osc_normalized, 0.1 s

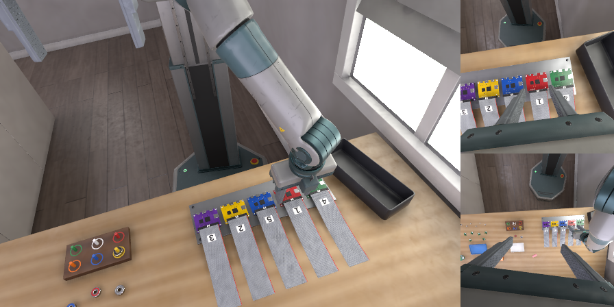R 622 -72 513, 0 0 -100, 0 100 0, 128. L 593 235 50, -24 -5 -97, -20 98 0, 62. Camera 1012 109 678, -68 -2 -73, 8 99 -11

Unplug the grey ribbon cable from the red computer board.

[0.000, 0.000, 0.000, 0.000, 0.000, 0.000, -1.00, -0.005, -0.001, -0.038, 0.000, 0.000, 0.000, 0.03]
